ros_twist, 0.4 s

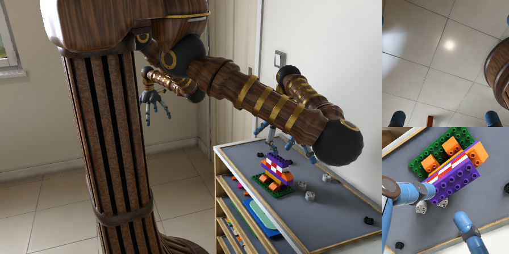R 487 -210 177, 0 0 -100, 99 14 0, 43, tips 0 -32 179, 142 0 161, 0 30 179, -142 0 162. L 250 731 15, 0 0 -100, 86 -50 0, 195, tips 0 110 179, 110 0 179, 0 -110 179, -110 0 179. Base. Camera -238 -1031 767, 36 83 -42, 91 -41 -4

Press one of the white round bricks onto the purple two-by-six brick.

right_twist: {linear: {x: 0.051, y: -0.130, z: -0.089}, angular: {x: 0.01, y: -0.01, z: 1.13}}
right_gripper: {position: 0.047}
right_thumb: {thumb_x: 0.000, thumb_y: 0.003, thumb_z: 0.000}
right_index: {index_x: 0.000, index_y: 0.000, index_z: 0.000}
right_middle: {middle_x: 0.000, middle_y: -0.005, middle_z: 0.000}
right_ring: {ring_x: -0.005, ring_y: 0.000, ring_z: -0.004}
left_twist: {linear: {x: -0.001, y: 0.000, z: 0.001}, angular: {x: 0.00, y: 0.00, z: 0.00}}
left_gripper: {position: 0.195}
left_thumb: {thumb_x: 0.000, thumb_y: 0.000, thumb_z: 0.000}
left_index: {index_x: 0.000, index_y: 0.000, index_z: 0.000}
left_middle: {middle_x: 0.000, middle_y: 0.000, middle_z: 0.000}
left_ring: {ring_x: 0.000, ring_y: 0.000, ring_z: 0.000}
cmd_vel: {linear: {x: 0.000, y: 0.000}, angular: {z: 0.000}}
